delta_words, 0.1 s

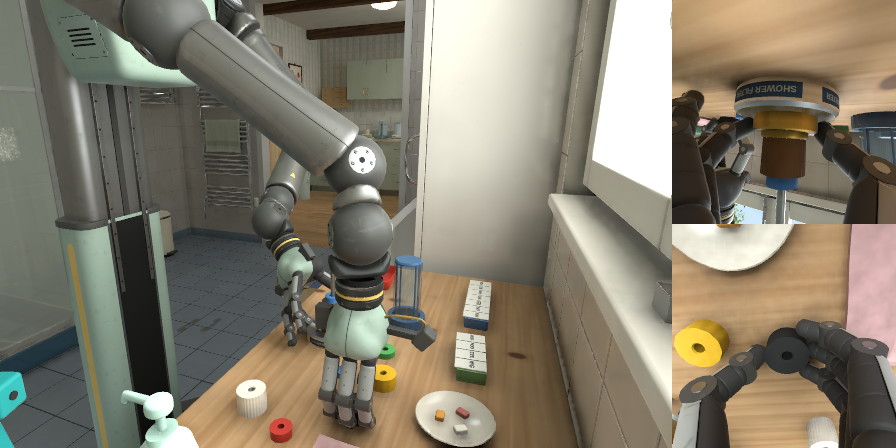R 28 365 461, 0 100 0, -37 0 -93, 36, tips 0 -25 145, 23 20 146, 0 28 147, -23 21 146. L -13 350 667, 53 62 -58, 74 0 67, 52, tips 0 37 144, 23 -78 145, 0 -33 146, -23 -78 145. Base. Camera 385, 0 25 97, 100 0 0

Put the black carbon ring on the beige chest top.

R down 2 tipaway 0 close 15t500502500i500500500m500497500r500500500 L down 3 away 1 tipaway 0 close 15t500468490i500500500m500545481r500500500 B500500500
